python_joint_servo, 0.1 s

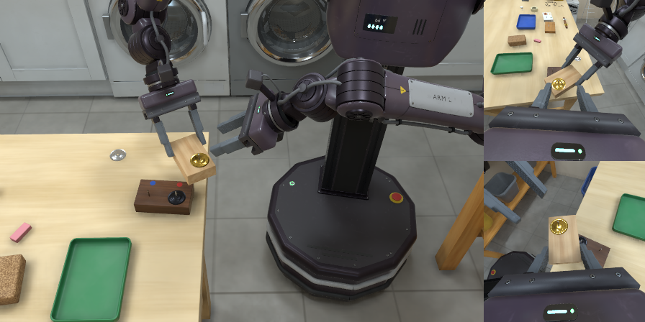R joints 140 16 122 121 70 12 -71, 403 -392 121, 51 41 -75, 62 -78 -1, 59. L joints 68 -7 -63 78 -61 -13 -115, 427 -310 179, -1 -80 -61, -100 1 0, 50. Torso joints 649. Camera 1031 -148 812, -65 -13 -75, -19 98 -1
right.servo_j([2.444, 0.281, 2.122, 2.117, 1.220, 0.205, -1.241])
right.gripper.move(0.059)
left.servo_j([1.186, -0.116, -1.092, 1.365, -1.061, -0.221, -2.005])
left.gripper.move(0.050)
torso.move(0.649)

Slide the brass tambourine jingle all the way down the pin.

right.servo_j([2.419, 0.304, 2.188, 2.014, 1.169, 0.149, -1.107])
right.gripper.move(0.046)
left.servo_j([1.180, -0.005, -1.032, 1.505, -1.141, -0.203, -1.948])
torso.move(0.648)
